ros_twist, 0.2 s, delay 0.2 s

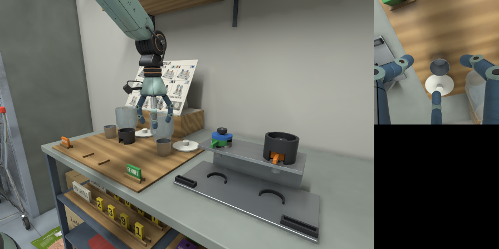R 482 17 148, 0 -2 -100, 74 67 -1, 84, tips 0 -50 147, 43 25 147, -43 25 147. Base. Camera 15 -434 311, 80 54 -26, 56 -83 0

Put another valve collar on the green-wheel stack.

twist: {linear: {x: 0.011, y: 0.259, z: -0.043}, angular: {x: 0.00, y: -0.03, z: 0.33}}
gripper: {position: 0.084}
thumb: {thumb_x: 0.000, thumb_y: 0.000, thumb_z: 0.000}
index: {index_x: 0.000, index_y: 0.000, index_z: 0.000}
middle: {middle_x: 0.000, middle_y: 0.000, middle_z: 0.000}
cmd_vel: {linear: {x: 0.000, y: 0.000}, angular: {z: 0.00}}
